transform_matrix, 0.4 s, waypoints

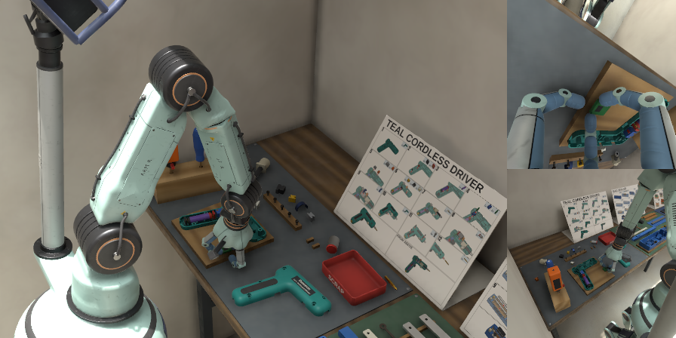R 278 51 18, 1 31 -95, 2 95 31, 26, tips 0 -19 131, 20 9 132, -19 9 132. Base. Camera -339 -1124 1263, 41 69 -59, 86 -51 0
matrix: -1.000 0.021 0.011 0.278 0.023 0.950 0.310 0.051 -0.004 0.310 -0.951 0.018; gripper: 0.026; thumb: 0.000 -0.019 0.131; index: 0.020 0.009 0.132; middle: -0.019 0.009 0.132
base: 0.000 0.000 0.000

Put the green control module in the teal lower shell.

matrix: -1.000 0.021 0.011 0.278 0.023 0.950 0.310 0.051 -0.004 0.310 -0.951 0.020; gripper: 0.011; index: 0.016 0.009 0.130; middle: -0.015 0.009 0.130
